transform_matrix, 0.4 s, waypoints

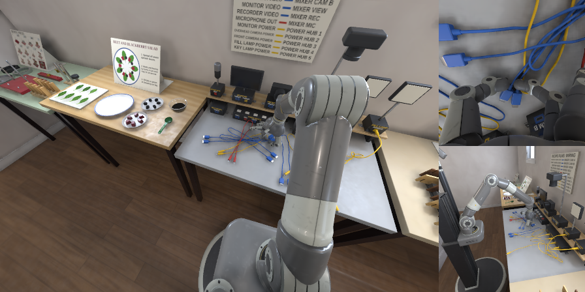R 651 63 5, 5 6 -100, 66 75 8, 7, tips 0 -17 158, 30 125 157, 0 14 159, -30 125 157. Base. Head 16 52. Camera 12 178 700, 59 17 -79, 28 -96 0
matrix: -0.754 0.655 0.049 0.651 0.657 0.752 0.058 0.063 0.001 0.075 -0.997 0.005; gripper: 0.007; thumb: 0.000 -0.017 0.158; index: 0.030 0.125 0.157; middle: 0.000 0.014 0.159; ring: -0.030 0.125 0.157
base: 0.000 0.000 0.000
head: 0.281 0.906

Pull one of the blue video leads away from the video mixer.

matrix: -0.754 0.655 0.047 0.651 0.657 0.752 0.056 0.063 0.002 0.073 -0.997 0.004; gripper: 0.000; thumb: 0.000 -0.012 0.158; middle: 0.000 0.008 0.160; ring: -0.030 0.124 0.157
head: 0.282 0.906
